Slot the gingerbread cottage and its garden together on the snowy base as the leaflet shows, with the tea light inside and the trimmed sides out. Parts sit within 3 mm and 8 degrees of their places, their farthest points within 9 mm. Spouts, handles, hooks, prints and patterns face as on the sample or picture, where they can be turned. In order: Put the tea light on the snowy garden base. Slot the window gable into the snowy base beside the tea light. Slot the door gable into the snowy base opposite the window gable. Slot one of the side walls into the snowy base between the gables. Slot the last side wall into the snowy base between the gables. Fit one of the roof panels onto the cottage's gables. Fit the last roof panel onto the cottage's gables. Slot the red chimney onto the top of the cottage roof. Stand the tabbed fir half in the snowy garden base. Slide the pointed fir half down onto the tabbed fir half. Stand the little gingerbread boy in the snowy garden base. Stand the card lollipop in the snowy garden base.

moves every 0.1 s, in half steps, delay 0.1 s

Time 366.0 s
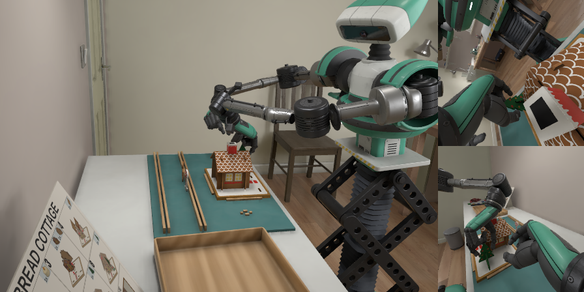C518 R510602607539572442442470424009t515529625i515563625m507544574r490540566l479539560e577561688 L526616586491594533402498479022t515479624i515428625m507457574r490460566l478461559e568563517

Li500505500
Lt500497500i500505500
Lt500501500i500501500
Lt500495499i501506498m500500499r500500499l501500499
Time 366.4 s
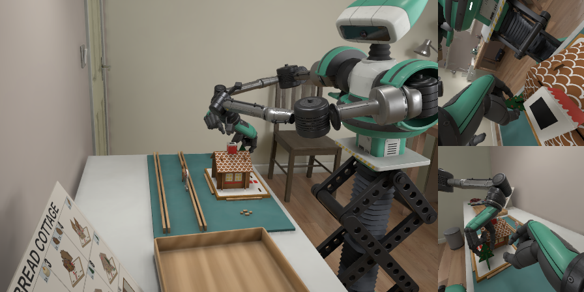C518 R510602607539572442442470424009t515529625i515563625m507544574r490540566l479539560e577561688 L526616586491594533402498479017t515477624i515432626m507457574r490460566l478461559e568563517

Lt501489498i502511497m500500497r500500497l501500497
Lt501484496i502514496
Lm500500497r500500497l501500497
Lt501484496i502514496m500500497r500500497l501499497
